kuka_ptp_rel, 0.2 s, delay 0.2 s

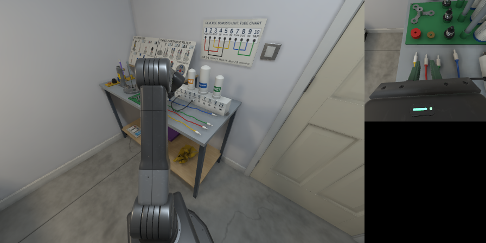R joints 23 44 54 38 63 -69, 720 -208 74, 54 36 -76, 55 -83 0, 25. Torso joints 279. Camera -89 -34 512, 72 -30 -62, -38 -92 0

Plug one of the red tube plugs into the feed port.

PTP_REL {A1 -1.08, A2 1.06, A3 1.36, A4 -0.16, A5 -4.02, A6 1.66}
